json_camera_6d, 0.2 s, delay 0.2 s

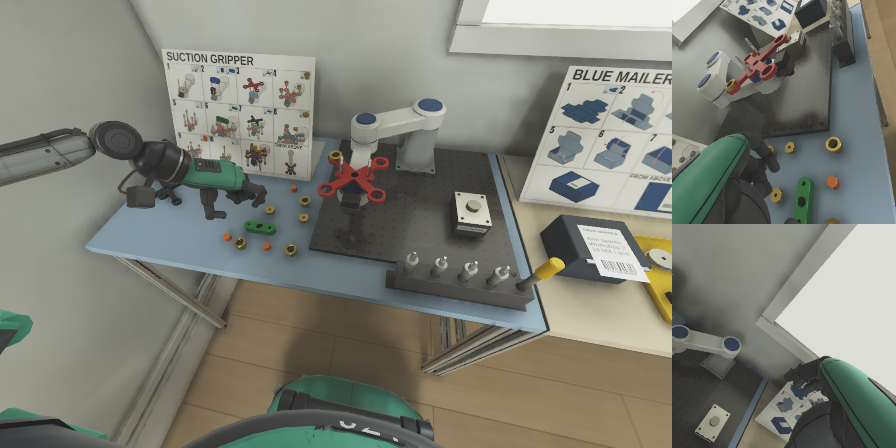R 289 -245 157, 3 60 80, 19 -79 59, 96, tips 15 -12 123, 21 106 124, 4 106 125, -13 107 122, -28 104 102. L -197 -24 514, 3 59 80, -92 34 -22, 33, tips 15 -14 109, 15 -80 110, 7 -44 74, -10 -41 66, -21 -39 59. Base. Head 11 45. Camera 483, -3 -61 -80
{"right": {"position": [0.289, -0.245, 0.157], "rotation": [-0.981, -0.133, 0.140, 0.190, -0.785, 0.589], "gripper": 0.096, "thumb": [0.015, -0.012, 0.123], "index": [0.021, 0.106, 0.124], "middle": [0.004, 0.106, 0.125], "ring": [-0.013, 0.107, 0.122], "little": [-0.028, 0.104, 0.102]}, "left": {"position": [-0.197, -0.024, 0.514], "rotation": [0.401, 0.731, -0.553, -0.916, 0.337, -0.219], "gripper": 0.033, "thumb": [0.015, -0.014, 0.109], "index": [0.015, -0.080, 0.110], "middle": [0.007, -0.044, 0.074], "ring": [-0.010, -0.041, 0.066], "little": [-0.021, -0.039, 0.059]}, "base": [0.000, 0.000, 0.000], "head": [0.194, 0.784]}

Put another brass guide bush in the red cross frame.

{"right": {"position": [0.289, -0.245, 0.157], "rotation": [-0.981, -0.133, 0.140, 0.190, -0.785, 0.589], "gripper": 0.096, "thumb": [0.015, -0.012, 0.123], "index": [0.021, 0.106, 0.124], "middle": [0.004, 0.106, 0.125], "ring": [-0.013, 0.107, 0.122], "little": [-0.028, 0.104, 0.102]}, "left": {"position": [-0.223, 0.028, 0.556], "rotation": [0.322, 0.751, -0.577, -0.946, 0.273, -0.172], "gripper": 0.033, "thumb": [0.015, -0.014, 0.109], "index": [0.015, -0.080, 0.110], "middle": [0.007, -0.044, 0.074], "ring": [-0.010, -0.041, 0.066], "little": [-0.021, -0.039, 0.060]}, "base": [0.000, 0.000, 0.000], "head": [0.194, 0.784]}
